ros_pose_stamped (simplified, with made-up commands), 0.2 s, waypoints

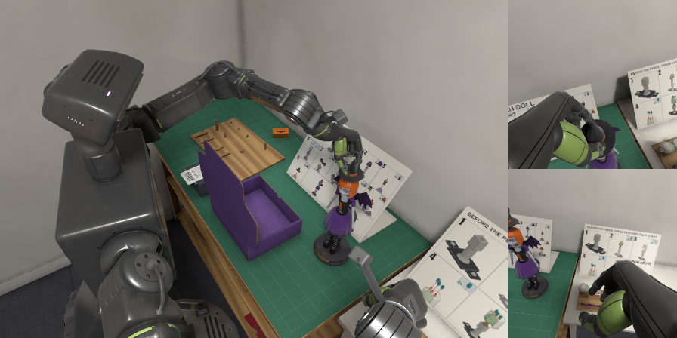R 463 -343 344, 1 48 -87, 100 0 1, 17, tips 15 24 124, 16 69 126, 6 43 75, -10 40 66, -21 39 60. L 586 -40 378, 13 -44 -89, -96 -28 0, 13, tips 16 -27 124, 15 -66 125, 7 -45 63, -10 -43 56, -22 -42 51. Base. Camera 142 -552 954, 24 70 -68, 94 -33 -1
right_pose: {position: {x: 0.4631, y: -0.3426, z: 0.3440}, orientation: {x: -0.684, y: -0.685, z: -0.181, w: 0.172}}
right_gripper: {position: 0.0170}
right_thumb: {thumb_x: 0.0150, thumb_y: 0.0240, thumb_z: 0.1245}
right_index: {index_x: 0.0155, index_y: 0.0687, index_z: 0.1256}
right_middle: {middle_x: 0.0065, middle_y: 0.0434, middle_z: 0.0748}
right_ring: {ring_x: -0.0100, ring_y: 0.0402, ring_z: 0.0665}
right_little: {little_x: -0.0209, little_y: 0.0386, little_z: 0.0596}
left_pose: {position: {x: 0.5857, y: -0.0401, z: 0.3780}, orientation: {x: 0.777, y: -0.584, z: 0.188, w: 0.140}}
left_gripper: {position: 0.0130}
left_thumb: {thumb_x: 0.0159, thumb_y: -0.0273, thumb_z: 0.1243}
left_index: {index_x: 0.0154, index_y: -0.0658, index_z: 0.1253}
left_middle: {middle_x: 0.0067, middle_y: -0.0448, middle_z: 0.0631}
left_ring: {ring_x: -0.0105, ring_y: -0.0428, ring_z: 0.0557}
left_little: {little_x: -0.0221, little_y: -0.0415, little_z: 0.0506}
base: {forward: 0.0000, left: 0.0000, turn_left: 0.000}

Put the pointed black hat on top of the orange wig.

right_pose: {position: {x: 0.4632, y: -0.3429, z: 0.3437}, orientation: {x: -0.685, y: -0.685, z: -0.180, w: 0.172}}
right_gripper: {position: 0.0166}
right_thumb: {thumb_x: 0.0154, thumb_y: 0.0246, thumb_z: 0.1248}
right_index: {index_x: 0.0154, index_y: 0.0689, index_z: 0.1256}
right_middle: {middle_x: 0.0064, middle_y: 0.0433, middle_z: 0.0750}
right_ring: {ring_x: -0.0100, ring_y: 0.0403, ring_z: 0.0668}
right_little: {little_x: -0.0206, little_y: 0.0386, little_z: 0.0595}
left_pose: {position: {x: 0.5878, y: -0.0395, z: 0.3749}, orientation: {x: 0.777, y: -0.584, z: 0.187, w: 0.140}}
left_gripper: {position: 0.0000}
left_thumb: {thumb_x: 0.0167, thumb_y: -0.0363, thumb_z: 0.1223}
left_index: {index_x: 0.0165, index_y: -0.0569, index_z: 0.1231}
left_middle: {middle_x: 0.0067, middle_y: -0.0449, middle_z: 0.0631}
left_ring: {ring_x: -0.0107, ring_y: -0.0430, ring_z: 0.0556}
left_little: {little_x: -0.0217, little_y: -0.0415, little_z: 0.0505}
base: {forward: 0.0000, left: 0.0002, turn_left: 0.000}
